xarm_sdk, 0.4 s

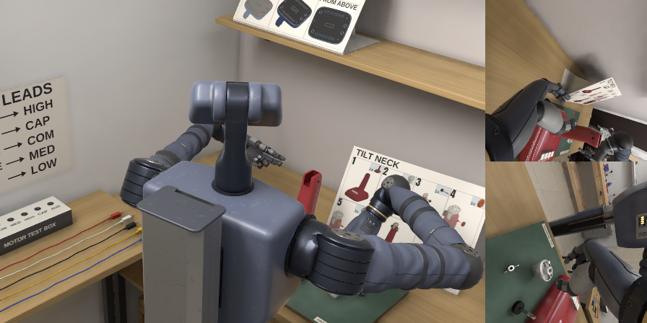R 447 -104 133, -2 46 -89, -99 -12 -4, 23, tips 15 21 124, 15 73 125, 6 44 74, -10 40 66, -21 39 60. L 678 244 224, -19 -98 1, -69 14 71, 42, tips 15 -18 124, 23 -75 125, 6 -75 125, -10 -40 66, -22 -39 60. Base. Camera -828 -550 1110, 75 46 -47, 54 -84 5
right.set_servo_cartesian([446.7, -103.6, 133.2, -177.3, 27.2, -81.7])
right.set_gripper_position(199)
right.move_thumb(15.3, 20.8, 124.2)
right.move_index(15.1, 73.1, 125.4)
right.move_middle(6.2, 43.5, 74.0)
right.move_ring(-9.8, 40.1, 65.9)
right.move_little(-21.3, 39.0, 59.6)
left.set_servo_cartesian([677.7, 244.2, 224.5, 89.6, -44.5, -10.5])
left.set_gripper_position(371)
left.move_thumb(15.2, -18.2, 124.5)
left.move_index(23.4, -75.1, 125.1)
left.move_middle(6.1, -75.2, 125.3)
left.move_ring(-9.9, -40.1, 65.9)
left.move_little(-21.6, -39.0, 59.9)
base.move(0.0, 0.0, 0.0)

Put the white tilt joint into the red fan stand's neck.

right.set_servo_cartesian([446.4, -98.2, 102.4, -180.1, 26.8, -85.9])
right.set_gripper_position(202)
right.move_thumb(15.4, 20.6, 124.3)
right.move_index(14.9, 73.3, 125.4)
right.move_ring(-9.8, 40.1, 66.0)
right.move_little(-20.4, 38.9, 59.7)
left.set_servo_cartesian([677.4, 244.1, 224.7, 89.6, -44.5, -10.5])
left.set_gripper_position(373)
left.move_thumb(15.3, -18.0, 124.5)
left.move_index(23.3, -75.2, 125.1)
left.move_middle(5.9, -75.8, 124.9)
left.move_ring(-10.7, -40.2, 66.3)
left.move_little(-21.4, -39.1, 59.9)
